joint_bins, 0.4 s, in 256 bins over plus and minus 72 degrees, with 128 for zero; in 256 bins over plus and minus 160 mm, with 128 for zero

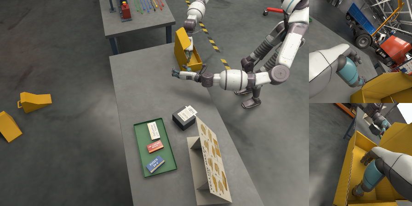R joints 88 38 -80 93 76 -46 -23, 751 -36 822, 12 -3 -99, 32 95 1, 103, tips 20 -4 153, 29 120 154, 6 118 154. L joints 68 44 -52 76 131 -23 6, 891 178 931, 12 -96 -26, -99 -12 0, 54, tips 21 -21 153, 30 -96 154, 6 -96 154. Torso joints 469. Base. Camera 1249 1320 2149, -7 -58 -81, -97 22 -8

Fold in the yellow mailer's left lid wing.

128 128 128 128 128 128 128 211 128 128 128 128 128 128 128 128 128 127 133 122 142 125 139 135 119 128 128 128 128 128 128 128 128 128 127 128 128 128
